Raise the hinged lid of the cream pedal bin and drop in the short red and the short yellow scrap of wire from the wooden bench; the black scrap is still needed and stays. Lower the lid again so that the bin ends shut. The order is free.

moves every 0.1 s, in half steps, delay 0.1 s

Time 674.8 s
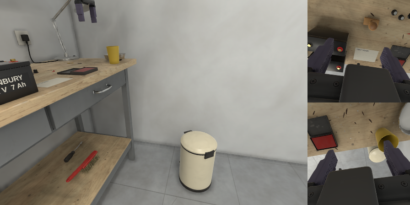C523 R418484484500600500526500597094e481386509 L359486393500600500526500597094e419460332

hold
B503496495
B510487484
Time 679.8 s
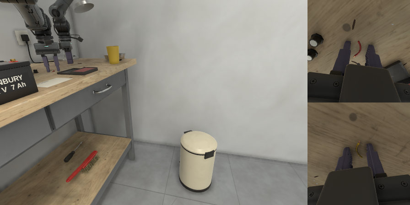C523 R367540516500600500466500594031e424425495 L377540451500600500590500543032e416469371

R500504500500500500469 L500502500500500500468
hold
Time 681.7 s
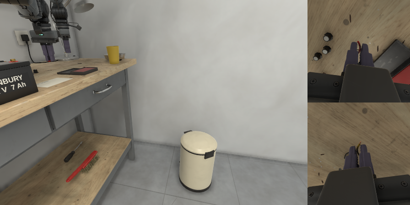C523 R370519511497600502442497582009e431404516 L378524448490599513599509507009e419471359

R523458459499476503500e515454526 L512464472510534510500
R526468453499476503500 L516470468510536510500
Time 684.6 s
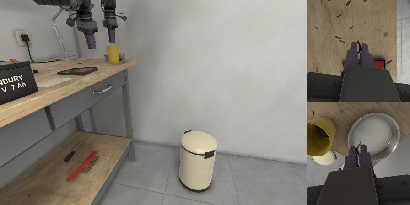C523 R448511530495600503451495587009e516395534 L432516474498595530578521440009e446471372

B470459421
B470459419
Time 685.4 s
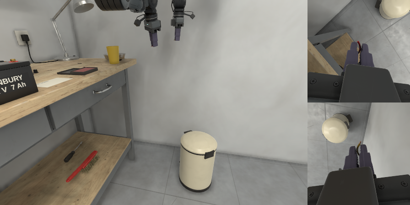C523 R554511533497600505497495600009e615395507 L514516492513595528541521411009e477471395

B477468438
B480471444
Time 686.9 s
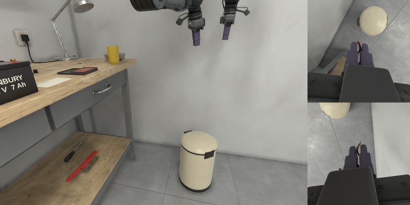C523 R612511512499600506525495597009e659395473 L562516483520595524515521403009e498471400

R500520500e500520500 L500520500e502522499
R500528500e500530500 L500528500e503532498
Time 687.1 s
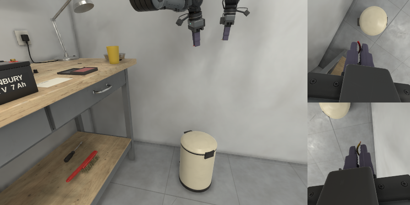C523 R612513512499600506525495597009e659397473 L562517483520595524515521403009e498474400

R500534500e500536500 L500534500e502538499
R500542500e500542500 L500542500e498540501
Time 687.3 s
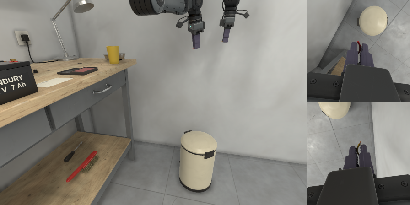C523 R612516512499600506525495597009e659401473 L562521483520595524515521403009e498478400

R500550500e498548501 L500550500e491540505
R500552500e497548499 L500552500e491540505
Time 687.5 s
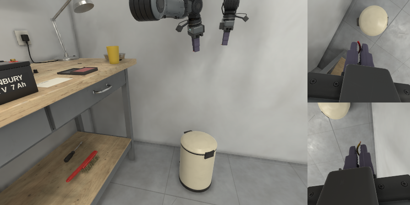C523 R612523512499600506525495597009e659407473 L562528483520595524515521403009e497482401

R500546500e500544500 L498544501e497540502
R500540500e500540500 L500540500e500540500
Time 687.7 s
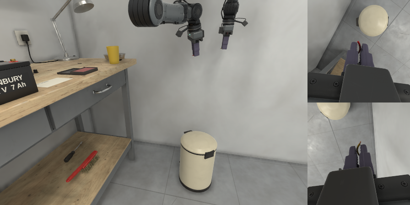C523 R612528512499600506525495597009e659412473 L562533483520595524515521403009e496487401

R500538500e500538500 L500540500e500540500
R500538500e500538500 L500538500e502540499
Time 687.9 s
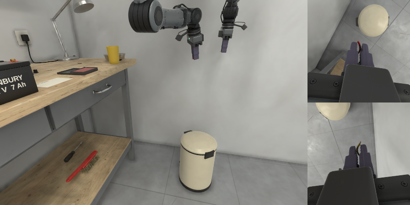C523 R612533512499600506525495597009e659416473 L562537483520595524515521403009e496491401

R499540498e500540500 L500538500e502540499
R500538500e500540500 L502538499e502540499
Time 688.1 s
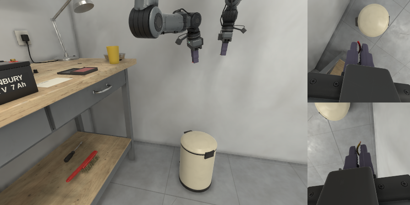C523 R612536512499600506525495597009e659420473 L562540483520595524515521403009e497495401

R500540500e500540500 L500540500e500540500
R500540500e500540500 L500540500e500540500
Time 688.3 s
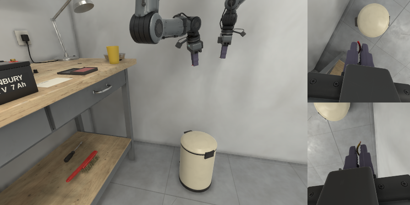C523 R612540512499600506525495597009e659425473 L562545483520595524515521403009e497500401

R500538500e500538500 L500538500e502540499
R500540500e500540500 L500540500e500540500
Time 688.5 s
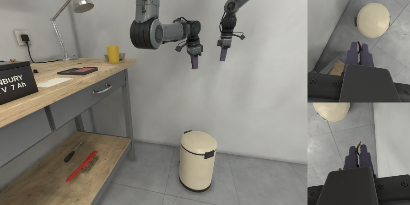C523 R612545512499600506525495597009e659429473 L562549483520595524515521403009e497504401

R500540500e500540500 L500540500e500540500
R500542500e500542500 L500542500e498540501
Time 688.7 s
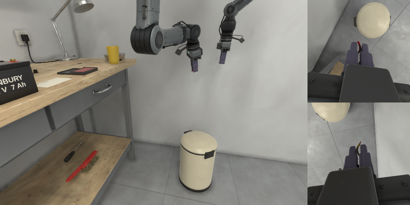C523 R612549512499600506525495597009e659434473 L562554483520595524515521403009e496509401

R500538500e500540500 L500540500e500540500
R500538500e500540500 L500540500e500540500
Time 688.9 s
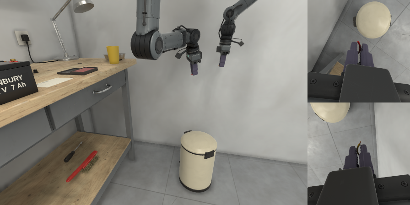C523 R612555512499600506525495597009e659438473 L562560483520595524515521403009e496513401

R500540500e500540500 L500540500e500540500
R500542500e500540500 L500540500e500540500
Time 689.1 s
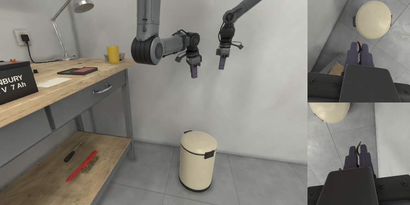C523 R612558512499600506525495597009e659443473 L562563483520595524515521403009e496518401

R500540500e500540500 L500538500e502540499
R500536500e502538499 L500536500e503540498
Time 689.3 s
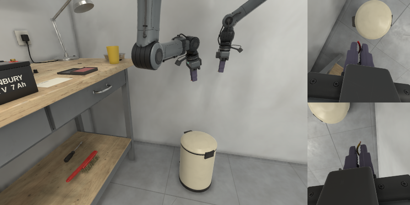C523 R612563512499600506525495597009e659447473 L562567483520595524515521403009e496522401

R500536500e502538499 L500538500e502540499
R500540500e500538500 L500540500e500540500
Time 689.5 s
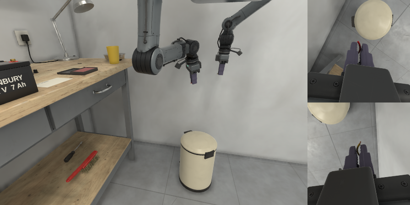C523 R612568512499600506525495597009e659451473 L562572483520595524515521403009e497526401

R500542500e500540500 L500540500e498540501
R500540500e500540500 L500540500e500540500
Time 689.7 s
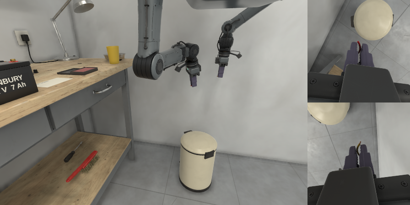C523 R612571512499600506525495597009e659456473 L562576483520595524515521403009e497531401

R500534500e502536499 L500536500e503540498
R500526500e504530500 L500528500e510540494
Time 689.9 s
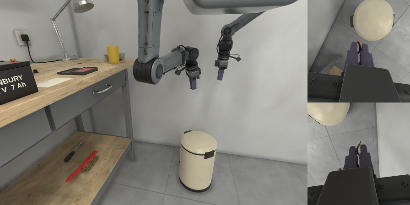C523 R612576512499600506525495597009e659460473 L562581483520595524515521403009e497535400

R500518500e503522501 L500518500e509528495
R500510500 L500508500e502512499
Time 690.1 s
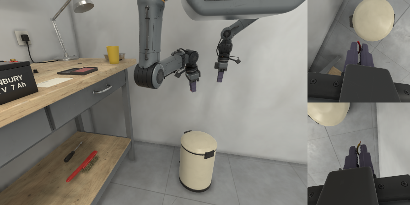C523 R612578512499600506525495597009e660463473 L562583483520595524515521403009e498539400

L500502500
hold
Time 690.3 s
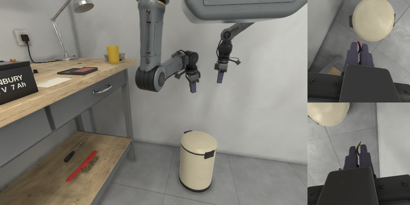C523 R612579512499600506525495597009e660463473 L562583483520595524515521403009e498539400

hold
hold
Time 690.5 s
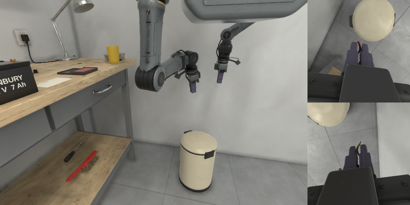C523 R612579512499600506525495597009e659463473 L562583483520595524515521403009e498539400

R502504499 L500504500
R500510500e500508500 L500510500e500510500
R500518500e500518500 L500518500e502520499
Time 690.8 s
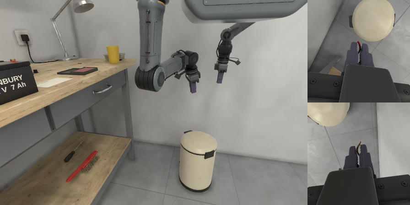C523 R612579512499600506525495597009e659464473 L562584483520595524515521403009e498540400

R500526500e500528500 L500526500e502530499
R500534500e500534500 L500534500e500536500
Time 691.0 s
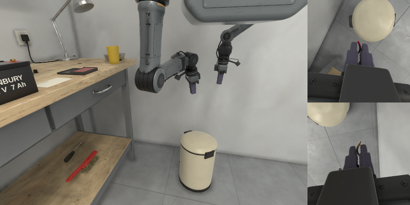C523 R612582512499600506525495597009e659467473 L562586483520595524515521403009e498543400

R500542500e500542500 L500542500e498540501
R500548500e498546501 L500550500e493540504
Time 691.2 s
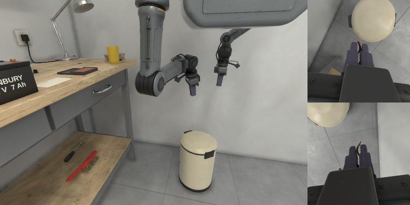C523 R612586512499600506525495597009e659471473 L562591483520595524515521403009e498547400

R500550500e498548501 L500550500e491540505
R500548500e498546501 L498546501e495540503
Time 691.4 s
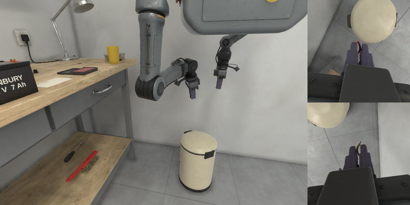C523 R612593512499600506525495597009e659476473 L562598483520595524515521403009e497552401

R500542500e500542500 L500542500e500540500
R500540500e500540500 L500540500e500540500
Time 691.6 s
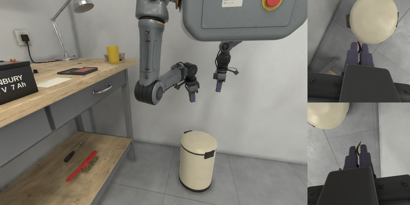C523 R612597512499600506525495597009e659481473 L562601483520595524515521403009e496556401

R500538500e500538500 L502538499e502540499
R500540500e500540500 L500540500e500540500
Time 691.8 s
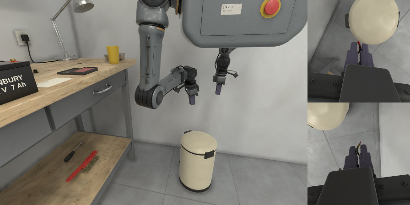C523 R612602512499600506525495597009e659486473 L562607483520595524515521403009e496561401

R500538500e502540499 L500540500e502540499
R500542500e500540500 L500540500e498540501
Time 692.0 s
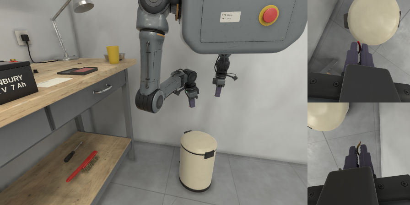C523 R612606512499600506525495597009e659490473 L562611483520595524515521403009e496565401

R500540500e500538500 L500538500e500540500
R500538500e502538499 L500538500e502540499
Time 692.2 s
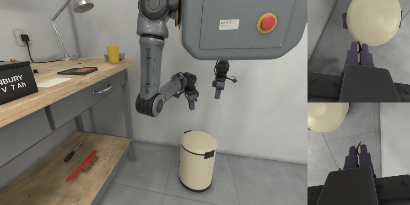C523 R612610512499600506525495597009e659494473 L562614483520595524515521403009e496569401

R500540500e502540499 L500542500e500540500
R502540499e500540500 L500542500e498540501
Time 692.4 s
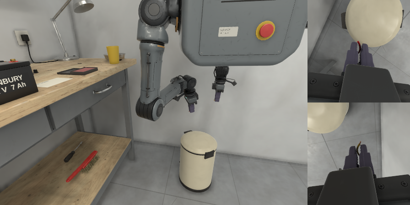C523 R612614512499600506525495597009e659499473 L562619483520595524515521403009e496574401

R500538500e500538500 L500538500e502540499
R500540500e500540500 L500538500e502540499
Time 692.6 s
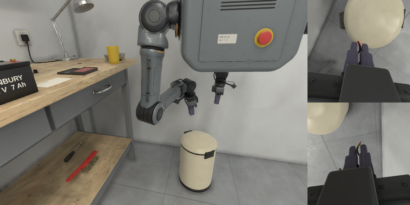C523 R612619512499600506525495597009e659503473 L562623483520595524515521403009e497578401

R500542500e500542500 L500542500e498540501
R500538500e500540500 L500540500e500540500
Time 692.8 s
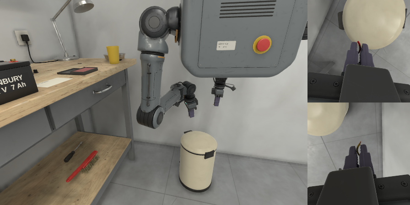C523 R612623512499600506525495597009e659508473 L562628483520595524515521403009e496583401

R500538500e500538500 L500538500e502540499
R500538500e500538500 L500538500e502540499
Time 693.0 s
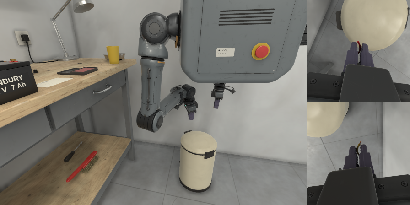C523 R612628512499600506525495597009e659512473 L562633483520595524515521403009e497587401

R500540500e500540500 L500540500e500540500
R500540500e500542500 L500540500e500540500
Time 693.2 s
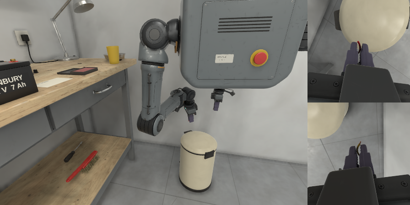C523 R612632512499600506525495597009e659516473 L562636483520595524515521403009e497592401

R500542500e500542500 L500540500e498540501
R500540500e500540500 L500540500e500540500
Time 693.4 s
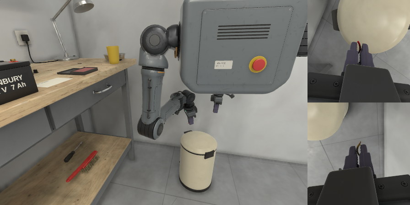C523 R612636512499600506525495597009e659521473 L562641483520595524515521403009e497596401

R500540500e500540500 L500540500e500540500
R500536500e500538500 L500536500e503540498
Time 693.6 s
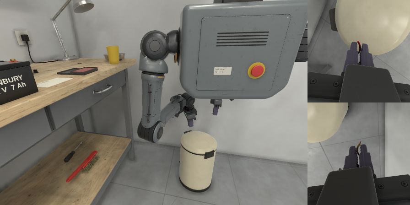C523 R612642512499600506525495597009e659525473 L562647483520595524515521403009e497600401

R500530500e503532501 L500528500e509540495
R500520500e503522501 L500520500e509532495
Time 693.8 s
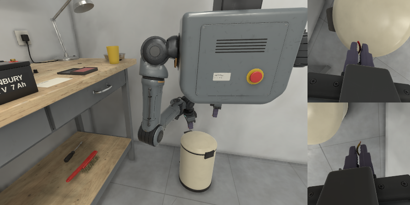C523 R612645512499600506525495597009e659529473 L562649483520595524515521403009e497605400

R502510499e502512499 L500512500e503516498
hold
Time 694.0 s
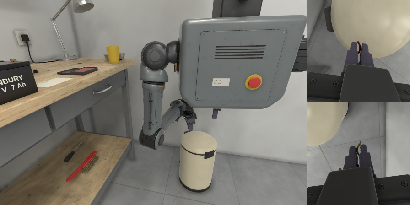C523 R612646512499600506525495597009e660530473 L562651483520595524515521403009e498607400

hold
R498502501
